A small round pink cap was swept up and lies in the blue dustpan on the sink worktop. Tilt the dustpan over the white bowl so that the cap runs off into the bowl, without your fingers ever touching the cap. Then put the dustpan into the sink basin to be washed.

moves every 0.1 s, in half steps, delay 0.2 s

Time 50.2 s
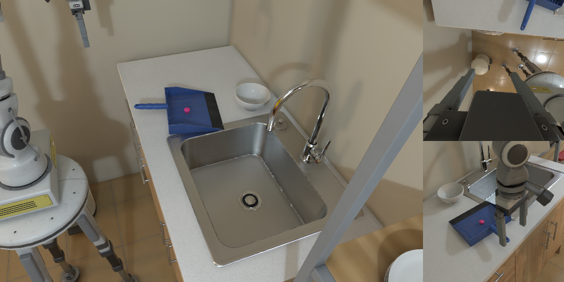C546 R396648505500600500536500407080e379570422

hold
R514510498502502496500
R537528494503504490500
R564548487506506485500
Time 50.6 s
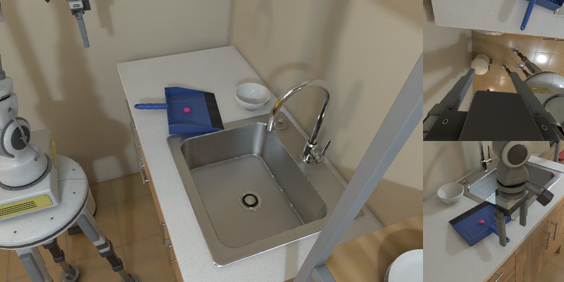C546 R396648505500600500536500407080e379570422

R580562484506506481500
R590570481509506477500
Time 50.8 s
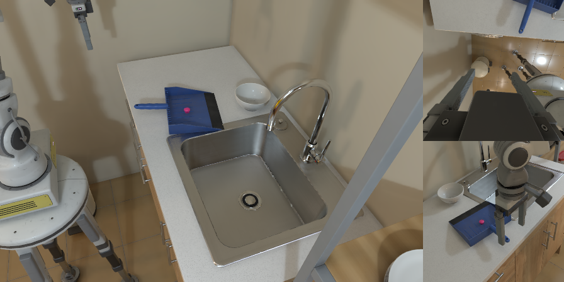C546 R400651504504600501534500406080e379569422

R595572480509508475500
R597574480509508473500
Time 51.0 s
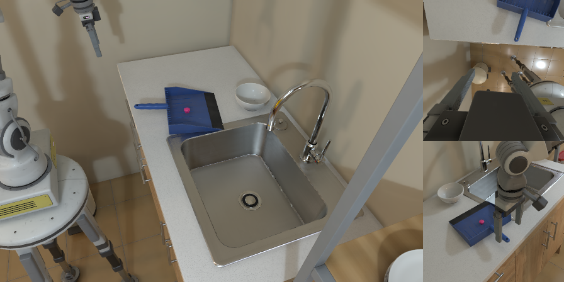C546 R408657502510599503532500405080e379569421

R599574480507510473491
R599574480507508475500
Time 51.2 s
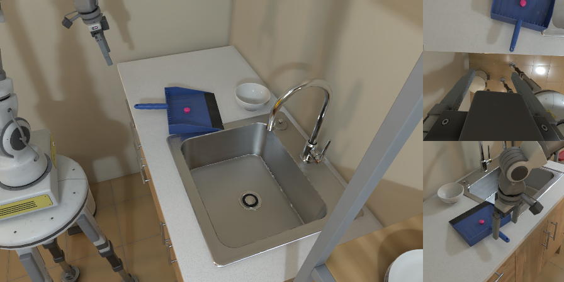C546 R417664500518598506530500405080e380569421

R597572480507508475490
R597572478507508475500
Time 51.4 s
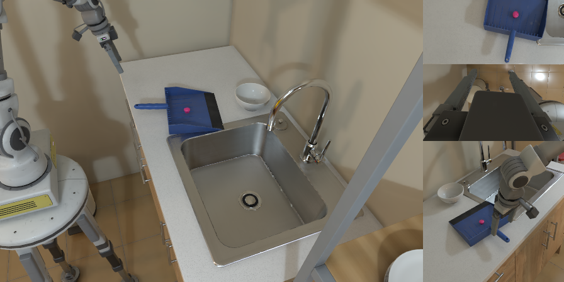C546 R424669499525596507528500404072e381570423

R595572480507508473491
R593570480507508475500
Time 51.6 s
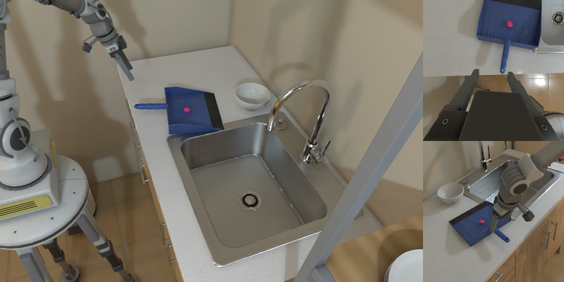C546 R435678497535593509525500403062e383571425

R590566481507508475491
R580560482504508478500
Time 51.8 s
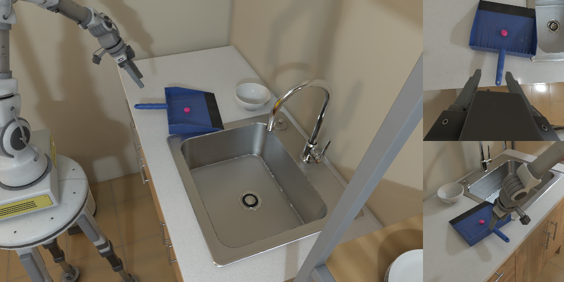C546 R444685495543590509522500402053e384573430

R564548487504506482500
R541530490503504488500
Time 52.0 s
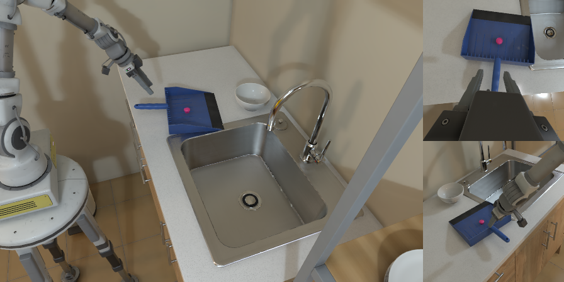C546 R453691493550586510519500402044e384576436

R521514494501502492500
hold
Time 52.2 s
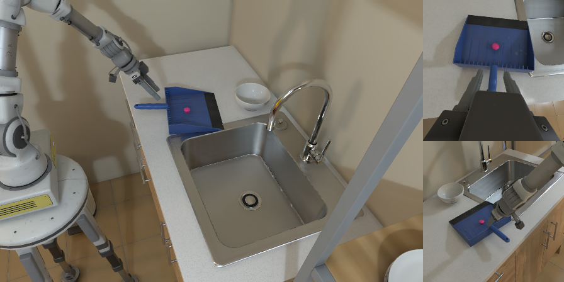C546 R459696492555583510517500402044e383580442

hold
R500502502
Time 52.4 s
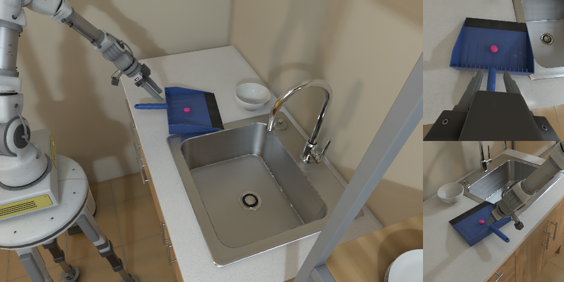C546 R460697491556582510517500401044e382582445

R502524502
R506548505
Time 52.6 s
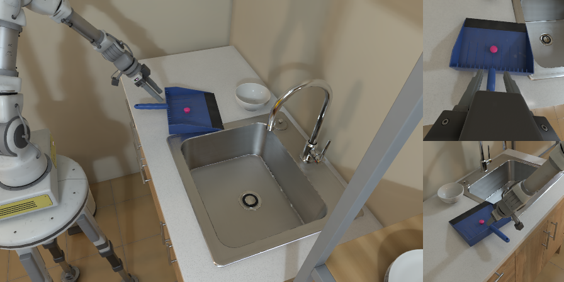C546 R460697491557582510517500401044e382582445

R512572503
R518576504
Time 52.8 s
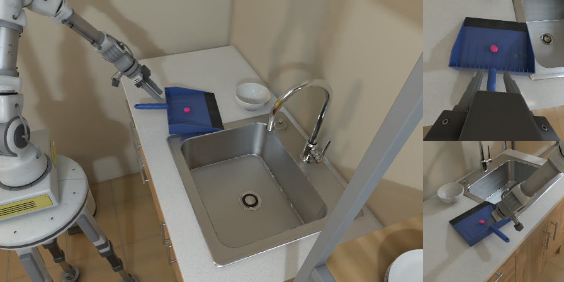C546 R460699491557582510517500401044e382583446

R518570504
R516554504
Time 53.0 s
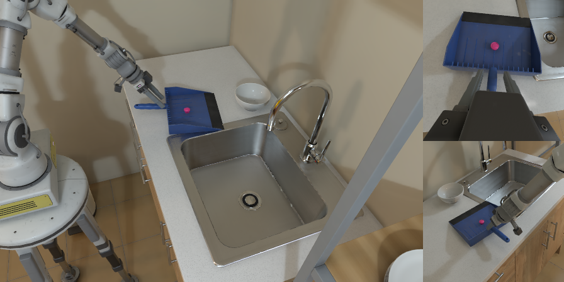C546 R462706492557582509517500401044e381587452

R512532501
R504512500
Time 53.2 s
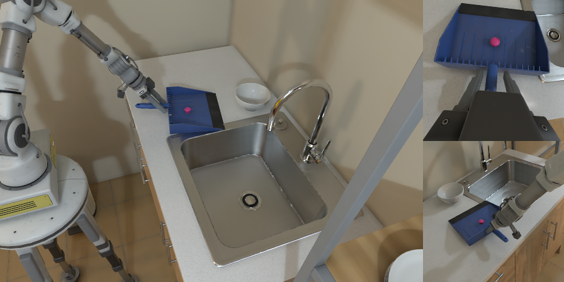C546 R463713492557582509517500401044e381593457

hold
R500500500500500500460
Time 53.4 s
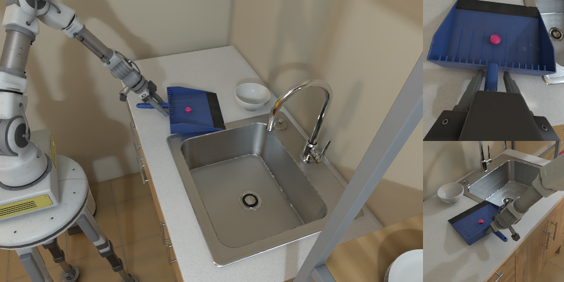C546 R464715492557582509517500401044e381596460

R500500500500500500460
R500500500500500500462
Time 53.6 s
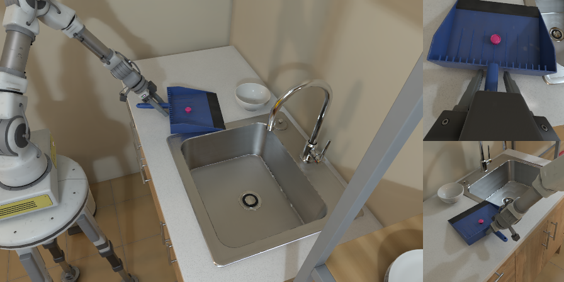C546 R464715492557582510517500401044e381597461

R500500500
hold
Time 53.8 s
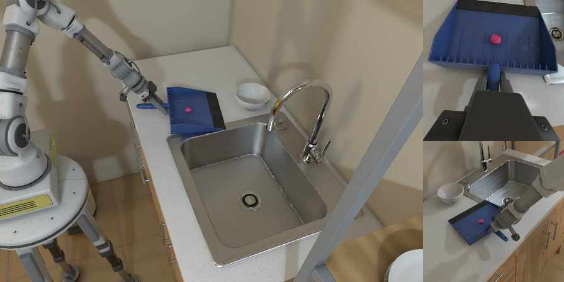C546 R464715492557582509517500401022e381596461

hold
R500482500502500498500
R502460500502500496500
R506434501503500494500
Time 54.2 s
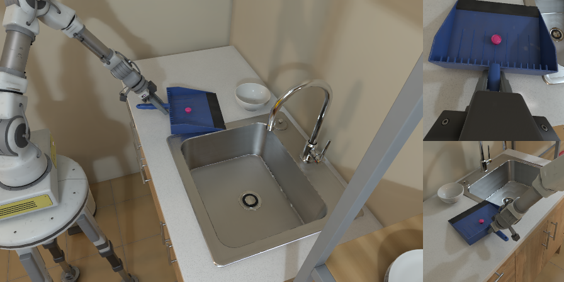C546 R464715492557582509517500401022e381596461

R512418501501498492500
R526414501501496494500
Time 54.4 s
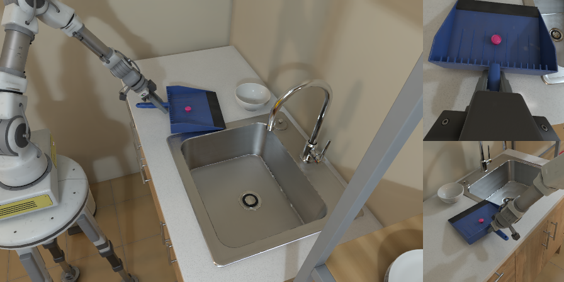C546 R464713492557582510517500401022e381594459

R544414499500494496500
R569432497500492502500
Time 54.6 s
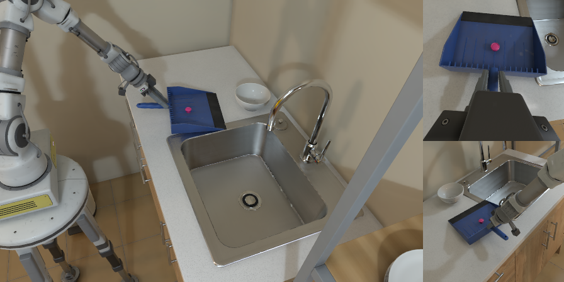C546 R465705493559580511517500402023e380590455

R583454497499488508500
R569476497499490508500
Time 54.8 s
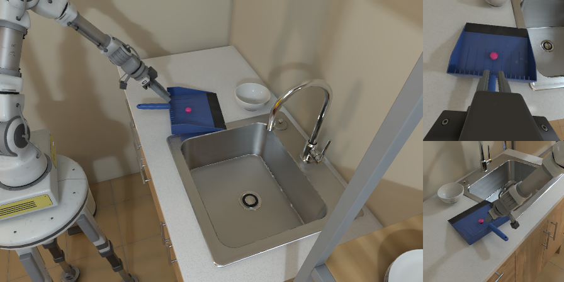C546 R469697492560579512519500402012e383585449

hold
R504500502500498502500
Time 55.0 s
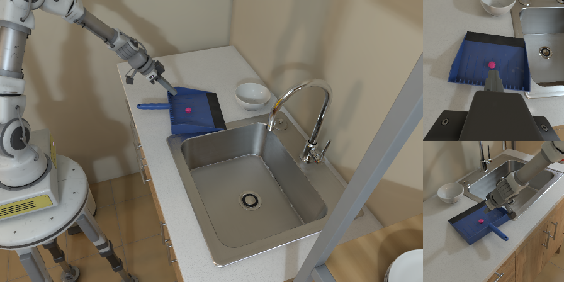C546 R476692492558580513522500403000e392583443

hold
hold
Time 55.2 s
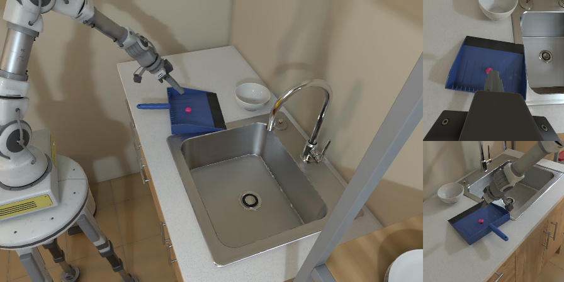C546 R481691492556582515525501403000e397582440

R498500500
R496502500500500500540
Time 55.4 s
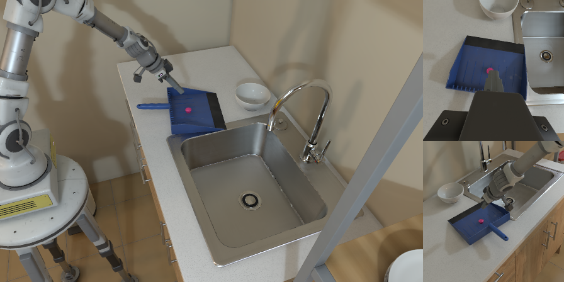C546 R481691492555582515525501403000e397582440

R474510499500504500540
R446522498500506500538
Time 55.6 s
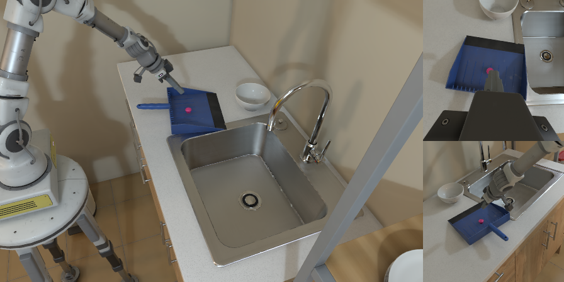C546 R480691492555582515525501403000e397582440

R418540499498510500500
R414558499498510500500
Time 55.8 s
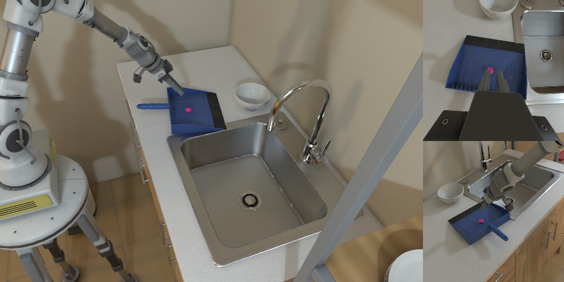C546 R479691492556582514524501403021e396582440

R441580502498508500500
R478592502
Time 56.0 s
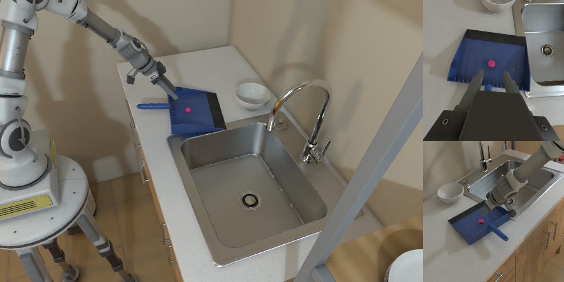C546 R472694492556582513521501402044e391582443

R506586501500502500500
R510568501
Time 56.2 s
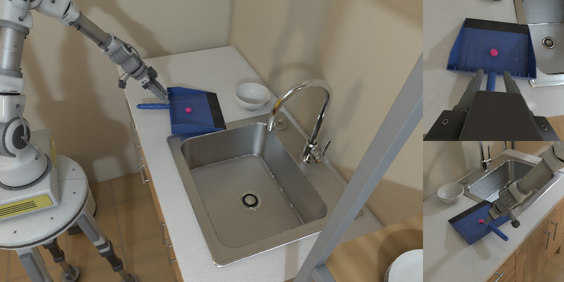C546 R465701492556582511519500402044e384586449

R504550500500500502460
R510530503502500502460
